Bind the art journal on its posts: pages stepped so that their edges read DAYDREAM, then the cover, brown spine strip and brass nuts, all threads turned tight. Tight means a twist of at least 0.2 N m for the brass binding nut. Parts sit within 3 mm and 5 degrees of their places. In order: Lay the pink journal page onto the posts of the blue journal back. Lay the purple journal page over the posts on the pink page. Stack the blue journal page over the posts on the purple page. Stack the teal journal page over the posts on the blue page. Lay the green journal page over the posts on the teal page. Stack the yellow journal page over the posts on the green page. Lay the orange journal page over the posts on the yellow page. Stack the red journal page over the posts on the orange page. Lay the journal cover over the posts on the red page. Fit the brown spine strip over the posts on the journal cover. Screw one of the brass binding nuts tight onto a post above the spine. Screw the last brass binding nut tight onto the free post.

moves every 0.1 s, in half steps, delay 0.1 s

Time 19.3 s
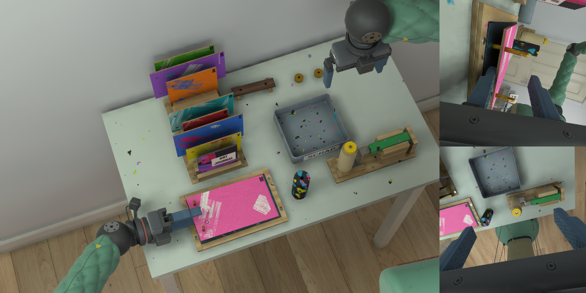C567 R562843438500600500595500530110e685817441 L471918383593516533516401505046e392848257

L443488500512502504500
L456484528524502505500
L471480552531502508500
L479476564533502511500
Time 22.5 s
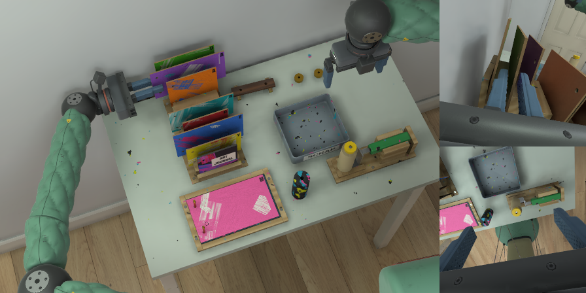C567 R562843438500600500595500530110e685816441 L451893464594500533533497406016e399864322

L502496498
L502496498500500502484
hold
L502496498500500500500
hold
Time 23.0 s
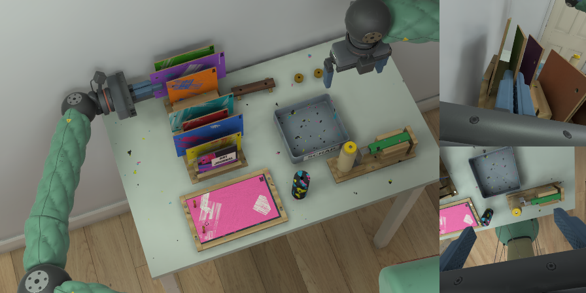C567 R563843438500600500595500530110e685816441 L450893464594500533533497406002e399864322

L502480498
L502448498
L502418498
L502400498
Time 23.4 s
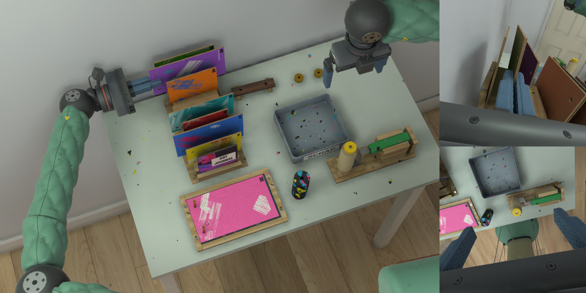C567 R562843438500600500595500530110e685816441 L450884464594500533533497406002e398861320

L502388498e497462506
L504392499e499460510
L502414498e501472510
L502460498
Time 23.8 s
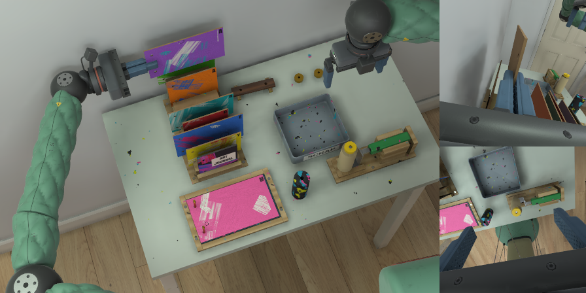C567 R563843438500600500595500530110e685816441 L451863464594500533533497406002e397852319

L502488498
hold
hold
L511494475487500494500
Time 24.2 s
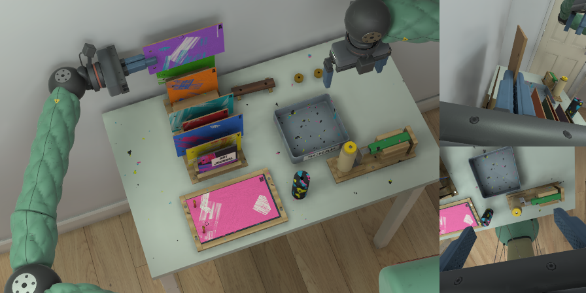C567 R562843438500600500595500530110e685816441 L450862464594500533533497406002e396852318

L519494450471498490500
L521500436465498489500
L523510433463500489500
L526520431463500489500e490490454
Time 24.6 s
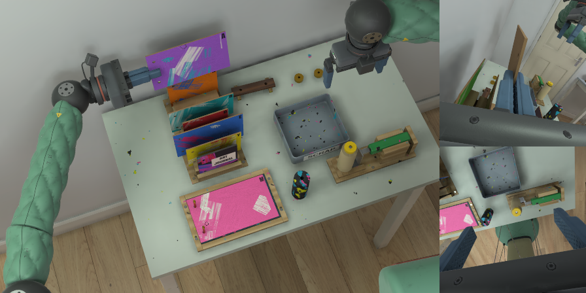C567 R563842438500600500595500530110e685816441 L454863452594501534533472410002e393850307

L528528427463498491500e490488452
L528530425465498491500
L527532423465500491500
L527532421463500491500
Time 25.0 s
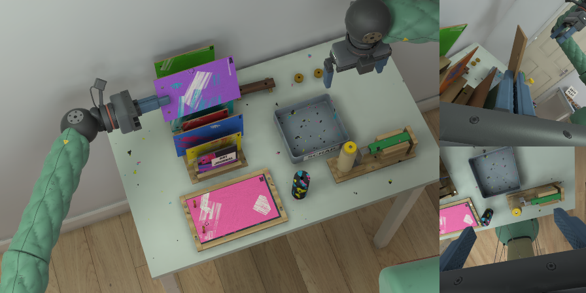C567 R563843438500600500595500530110e685816441 L460870436594504535531446422002e391847292

L527530423463498491500
L526530425465498489500
L528532425465500489500e498496453
L529532423465500491500e500490458
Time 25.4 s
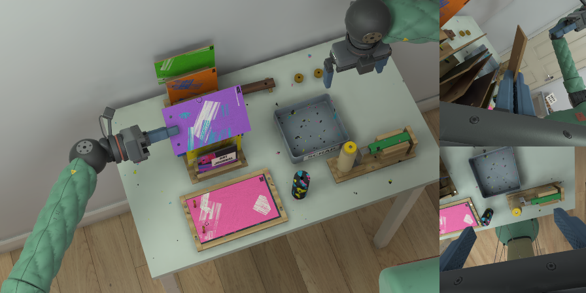C567 R562843438500600500595500530110e685816441 L465877419594506535527424440002e390846278

L529530423465500491500
L527530423465498491500
L527532421463498491500
L526534427463498491500
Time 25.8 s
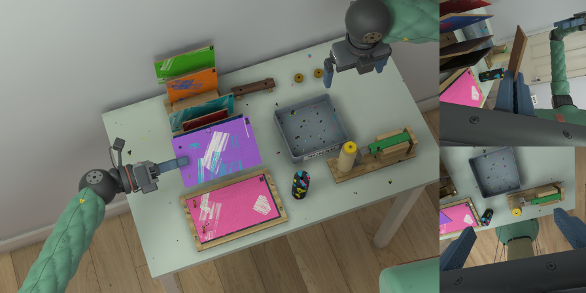C567 R562843438500600500595500530110e685816441 L471885402593509534522409464002e391845265

L526542431463498493500
L523556438464498497500
L519566448466498501500
L513580461465496505500
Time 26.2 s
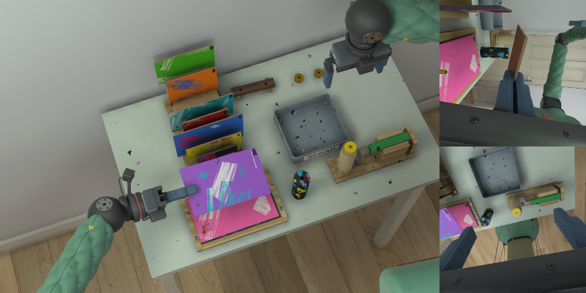C567 R563843438500600500595500530110e685817441 L475897389593516533520402491002e392845256

L509582475469496508500
L506570485479498507500
L505550491489498505500
L505526495
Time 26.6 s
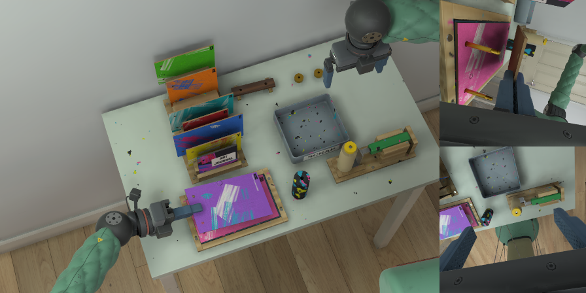C567 R562843438500600500595500530110e685817441 L476913385591525532524403508002e392846257

L502506498500500502500
hold
hold
L502498500500500498500
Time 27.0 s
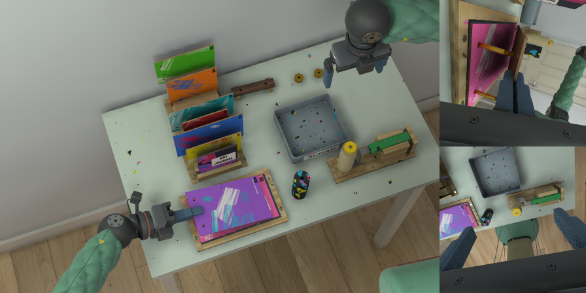C567 R562843438500600500595500530110e685816441 L476914385591526532525403508002e392847258

L502502500501500496500
L502508498501500494500
L502510498503500492500
L502512498503500492500
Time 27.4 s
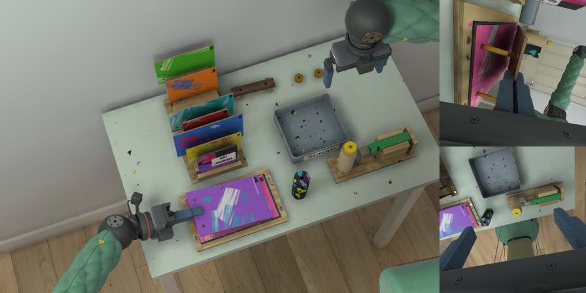C567 R562843438500600500595500530110e685816441 L476916385592521532520402507002e391848259

L502512498503500492537
L502506500503500494500e497504524
hold
hold
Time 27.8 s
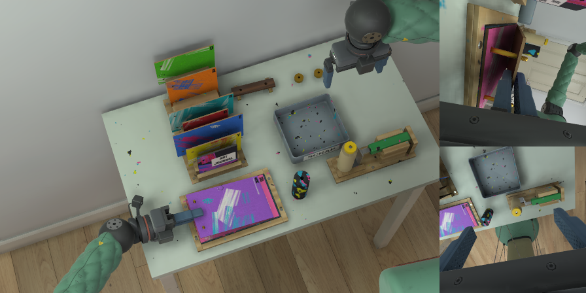C567 R562843438500600500595500530110e685817441 L476918386593517532516401505028e391848261

hold
hold
L502498498
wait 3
L477496489
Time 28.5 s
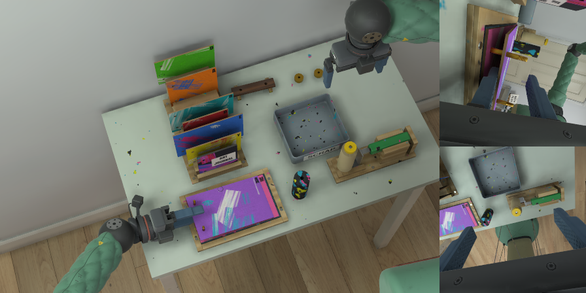C567 R562843438500600500595500530110e685817441 L476918385593517532516401505039e391848261

L452494481502500500477
L444492484508500501500
L450490497516502504500
L466490515525502507500
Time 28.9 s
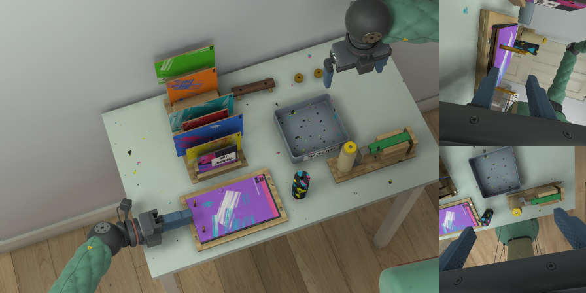C567 R562843438500600500595500530110e685817441 L466917383593516533517401501027e392847256

L482488530533504509500
L489488535537504509500
L493488535537502511500
L491488535537502511500
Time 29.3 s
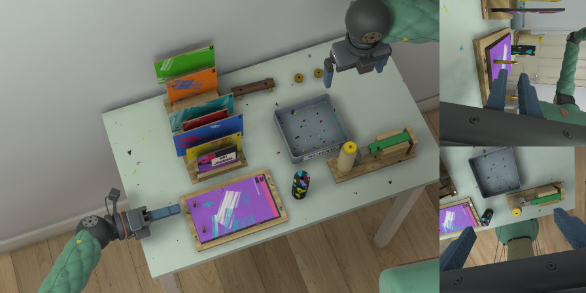C567 R563843438500600500595500530110e685817441 L461916389593514534523406477016e391848261

L491486535537504509500
L491488535535504509500
L491488535535502509500e496508542
L491488535537502509500
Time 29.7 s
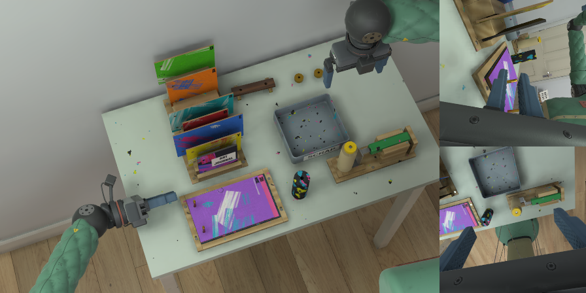C567 R562843438500600500595500530110e685817441 L459914397593511535528417451016e391850267

L491486535537502511500
L491488533537502511500
L493488533537504509500
L491488535537504509500
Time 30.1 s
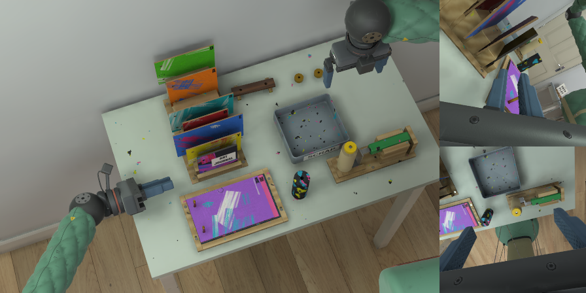C567 R562843438500600500595500530110e685817441 L457912405593507536532437430016e391852273

L491488535535502509500
L491486535535502509500
L494488531535502509500
L491488533537502511500e502514545
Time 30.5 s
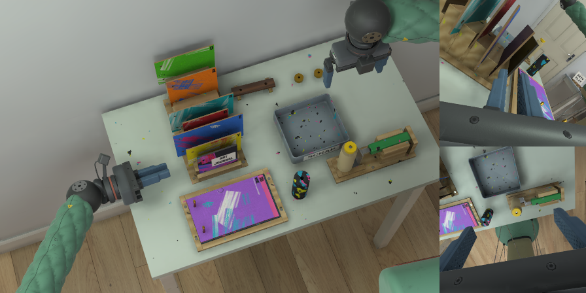C567 R562843438500600500595500530110e685817441 L454910413594504535534460415016e391855279

L491488535537504511500
L501486538537504509500
L511488538533502509500
L530490534523502507500
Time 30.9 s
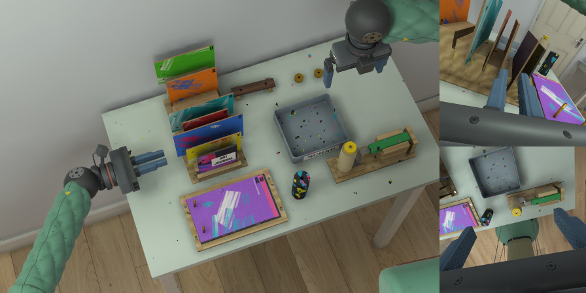C567 R562843438500600500595500530110e685817441 L453908422594501533533488406016e391858287

L545494524512500504500
L554496519
L550496517e505508537
L531496510
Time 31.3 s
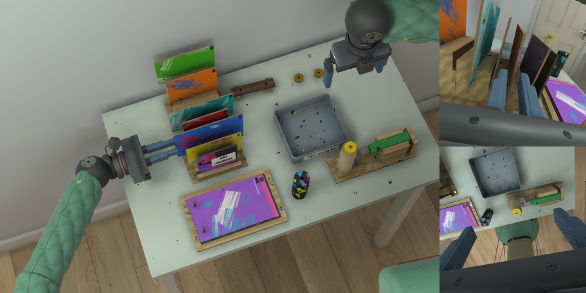C567 R563843438500600500595500530110e685816441 L462907427594500533533497406016e392860293

L514496502
hold
hold
L502496498500500500484
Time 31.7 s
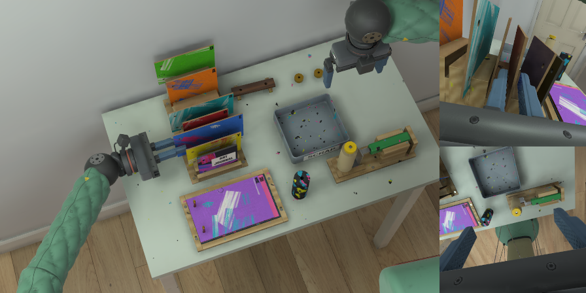C567 R562843438500600500595500530110e685816441 L465907428594500533533497406016e392860293

hold
hold
hold
L502492500
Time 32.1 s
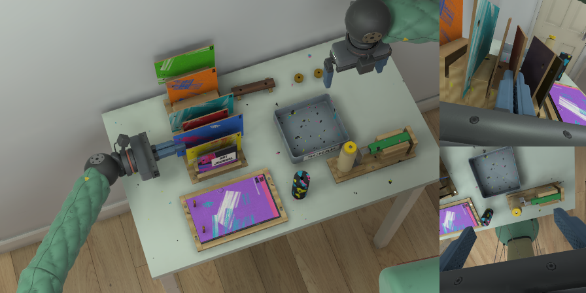C567 R563843438500600500595500530110e685816441 L465907428594500533533496406002e392860293

L502466500
L502432500
L502408498
L503394496e495468491
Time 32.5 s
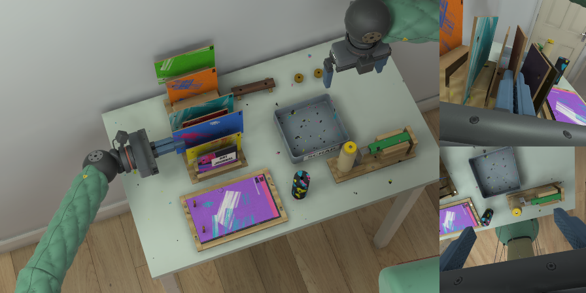C567 R562843438500600500595500530110e685816441 L465898428594500533533496406002e391856290

L502392498e496468497
L502398500e498474502
L502434498
hold
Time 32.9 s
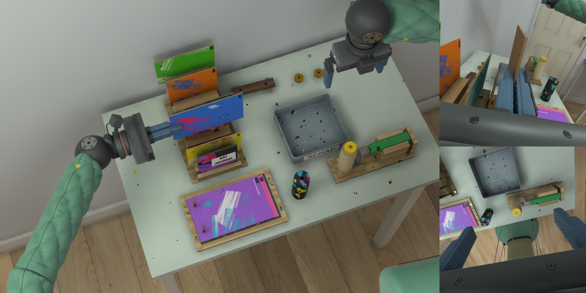C567 R563843438500600500595500530110e685816441 L465876428594500533533497406002e391850287

hold
hold
L513496463487500494500
L522496426471500490500
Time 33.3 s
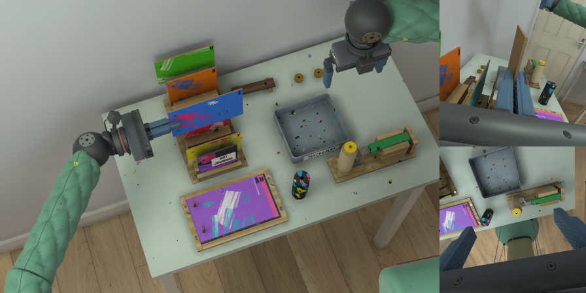C567 R562843438500600500595500530110e685816441 L465876428594500533533495406002e390849285

L521500418467500489500
L520506430465500489500
L517514450465500489500
L513522463465500489500
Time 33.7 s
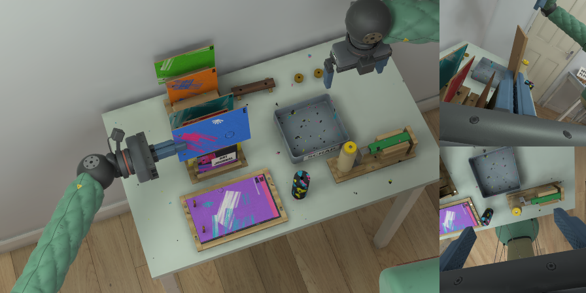C567 R563842437500600500595500530110e685816441 L469877412594501534532469411002e390847272

L510526469465500489500
L510526471465498491500
L510526473465498491500
L508528473465498491500
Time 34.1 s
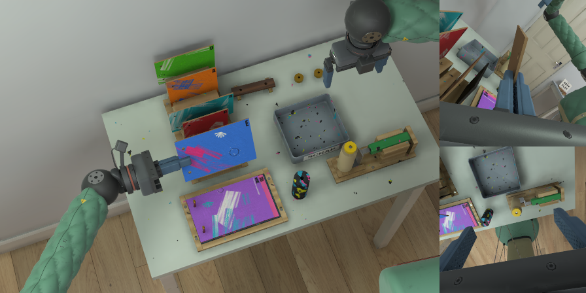C567 R562843438500600500595500530110e685816441 L471883405594503534530443423002e391847267

L510528473467500491500e500498502
L509526475465500491500e499496504
L509526475465498491500
L509528475465498491500
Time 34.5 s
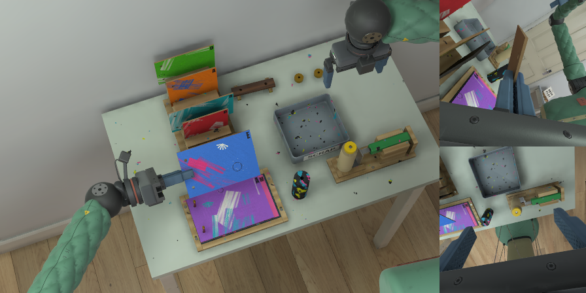C567 R562843438500600500595500530110e685816441 L472890400594505534525423441002e391846264

L508528473465498491500
L508526473467498493500
L510528473465498493500
L510530473465498493500
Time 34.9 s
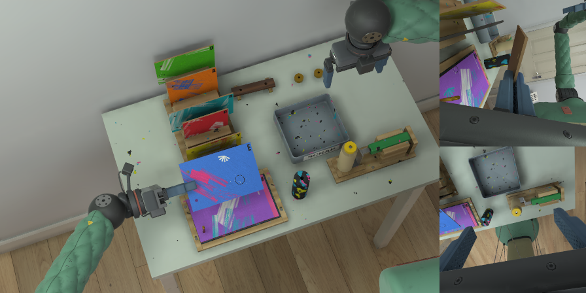C567 R562843438500600500595500530110e685816441 L474897394594509534521409464002e391846261

L509532475464498495500
L510534473464496499500
L510536473465496505500
L507538477467496508500
